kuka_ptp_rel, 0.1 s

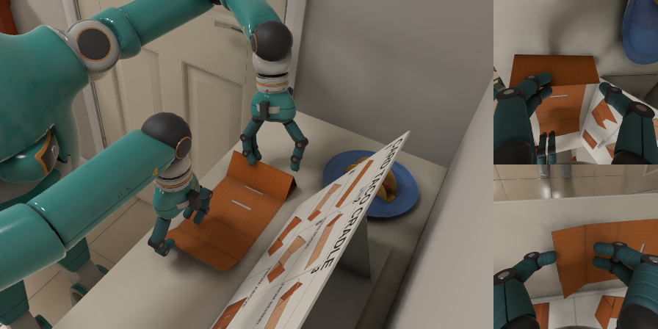R joints 116 26 -72 91 96 -87 -5, 421 109 36, -1 10 -99, -8 99 10, 49, tips 0 -35 130, 12 31 131, -12 31 131. L joints 67 103 -36 117 -76 73 45, 460 342 69, 24 -17 -96, 97 13 22, 72, tips 0 45 146, 12 -44 147, -12 -44 147. Torso joints 417. Base. Camera 797 -266 686, -41 61 -68, 81 59 5

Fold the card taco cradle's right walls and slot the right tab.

R: PTP_REL {A1 -1.00, A2 1.76, A3 0.31, A4 2.10, A5 -0.52, A6 0.92, A7 0.15}
R: GRIP(42.4)
R: SET_thumb({thumb_x 0.0, thumb_y 1.1, thumb_z -0.3})
L: PTP_REL {A1 0.07, A2 -0.06, A3 0.02, A4 0.04, A5 -0.06, A6 0.09, A7 0.11}
L: GRIP(76.4)
L: SET_index({index_x 0.0, index_y -0.2, index_z -1.1})
